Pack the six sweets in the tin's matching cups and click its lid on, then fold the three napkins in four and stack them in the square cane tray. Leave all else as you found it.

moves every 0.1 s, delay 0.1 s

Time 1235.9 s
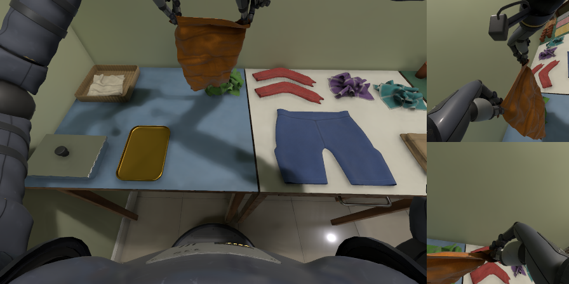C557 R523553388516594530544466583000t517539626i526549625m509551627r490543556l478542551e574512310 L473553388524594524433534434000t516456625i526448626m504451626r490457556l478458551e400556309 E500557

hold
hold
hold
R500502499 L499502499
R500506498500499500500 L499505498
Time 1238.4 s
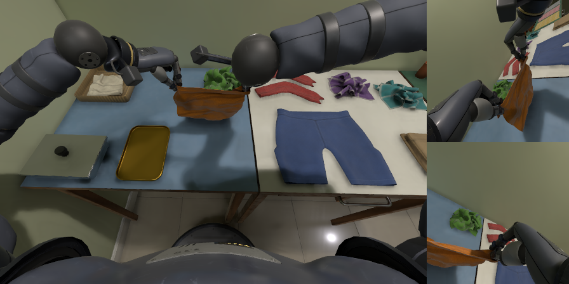C557 R523581347507597523528476593000t517539626i526549625m509551627r490543556l478542551e590518307 L472582348517597518431525432000t516456625i526448626m504451626r490457556l478458551e380568288 E500557

R501519482499497500500e502507502 L500519482
R501519482499496500500 L500518482499500501500
R501520482499496500500 L499518483
R501520483499496500500 L499519483499500501500
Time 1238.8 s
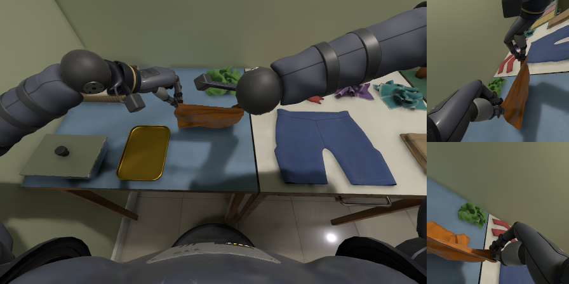C557 R523589340505597523523477594000t517539626i526549625m509551627r490543556l478542551e591522308 L473590340517597517431524432000t516456625i526448626m504451626r490457556l478458551e377571283 E500557

R501521484498496500500 L499521484
R501522485498497500500 L499522486499500501500
R501523486498497500500e497511505 L499522487498500501500
R501523487498496500500e497510504 L500522488
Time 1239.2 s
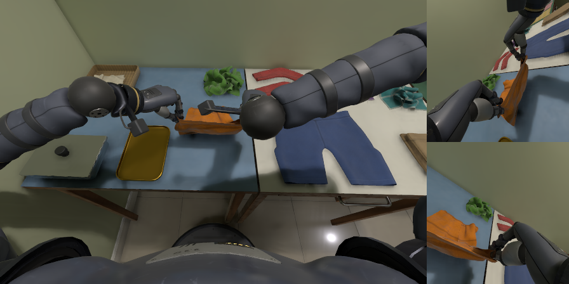C557 R523599333504598521519479596000t517539626i526549625m509551627r490543556l478542551e590527310 L472599333516598515431522431000t516456625i526448626m504451626r490457556l478458551e375574278 E500557

R502523488499496500500 L500522488499501501500
R502523487499496500500 L499523488499501502500
R501523487498497500500 L499523488499500502500
R501523488498497499500 L499522488
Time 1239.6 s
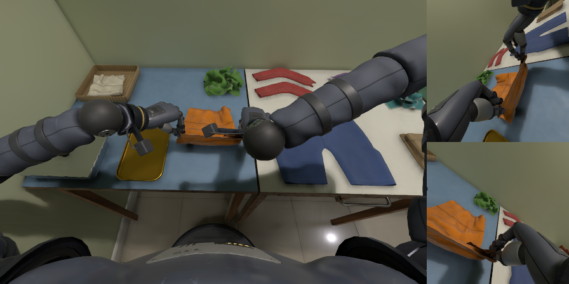C557 R523609327502598519514481597000t517539626i526549625m509551627r490543556l478542551e589534312 L472609328514598514430519431000t516456625i526448626m504451626r490457556l478458551e374578274 E500557

R501520490499497499500e497511504 L499519490499500501500
R501516491499497500500e498508502 L499515493
R501511494 L499510495
R501506497499499500500 L499506497
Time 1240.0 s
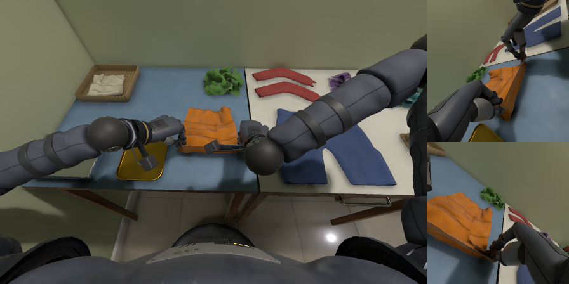C557 R523616323501598518510482598000t517539626i526549625m509551627r490543556l478542551e588538313 L473616324513598512430518431000t516456625i526448626m504451626r490457556l478458551e374580272 E500557

R502503498 L499503499
hold
hold
R501501500
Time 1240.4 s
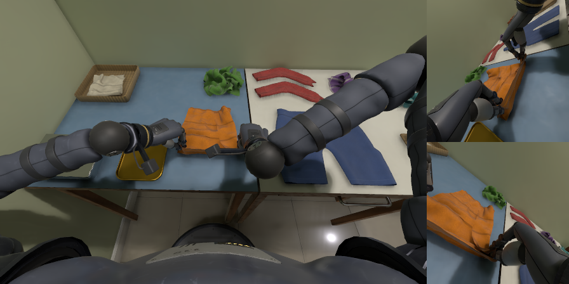C557 R523617323501598517510483598000t517539626i526549625m509551627r490543556l478542551e588538313 L473617323513598512430518431000t516456625i526448626m504451626r490457556l478458551e374580271 E500557

Li495513495
Lt501489496i497506498m502503497r500501502l500501501
Lt500507499i499491501m502490499r500501504l501502503
Lt500515499i498484499m502484500r500503507l501502505
Lt498523499i499485499m501480499r500502508
Li499485499
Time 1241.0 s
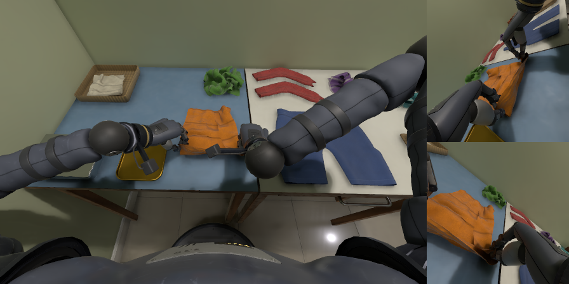C557 R523617323502599517509483598000t516539626i526549625m509551627r490543556l478542551e588539313 L472617323513598512430518431018t516468624i524434626m506436626r490460563l479460556e374580271 E500557

Lt499509500i500495499m500493500r500500502l500500502
Lm500499500r500500501
Ll500500502
Li500501500l500500502
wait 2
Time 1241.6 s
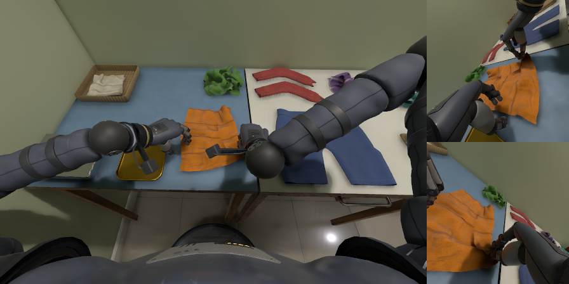C557 R523617323502599517509483598000t516539626i526549625m509551627r490543556l478542551e588539313 L472617323513598512430518431033t515477624i524429625m506430625r490460566l478460559e374580271 E500557

L499496500499500501500
L499492500499501501500
L498485500499502501500
L497480501499503501500
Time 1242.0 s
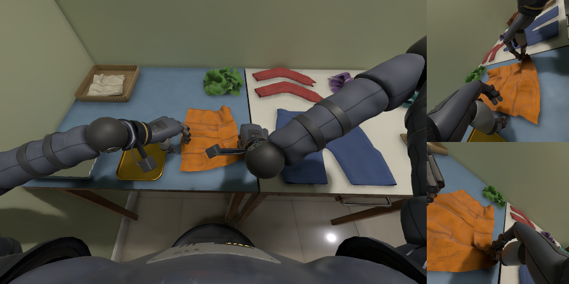C557 R523617323502599517509483598000t516539626i526549625m509551627r490543556l478542551e588538313 L472614323512599511429516432032t515477624i524430625m506430625r490460566l478460559e374578273 E500557

L500479506499506502500
L504482512498509502500
L507488516498512502500
L509494518499515502500e511494521
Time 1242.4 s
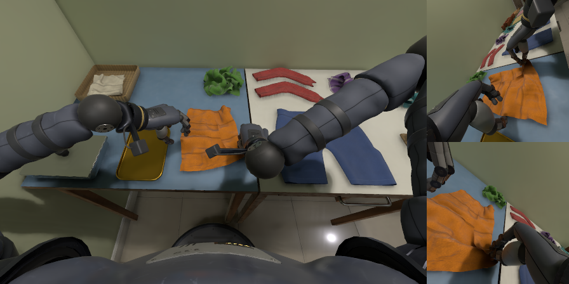C557 R523617323502599517509483598000t516539626i526549625m509551627r490543556l478542551e588539313 L473606328510599507420512441032t515477624i524430625m506430625r490460566l478460559e376575279 E500557

L511496520499517502500
L512495522499517502500
L513495523500517502500
L513495523500517502500
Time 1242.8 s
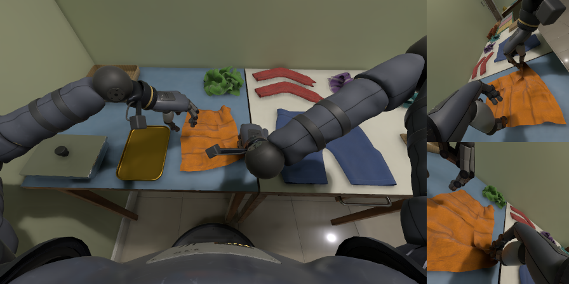C557 R523617323502599517509483598000t516539626i526549625m509551627r490543556l478542551e588539313 L478604337508600504407509464032t515477624i524430625m506430625r490460566l478460559e383573290 E500557

L513496523499517502500
L514497522499517502500
L515498520500517502500
L516500518500517502500
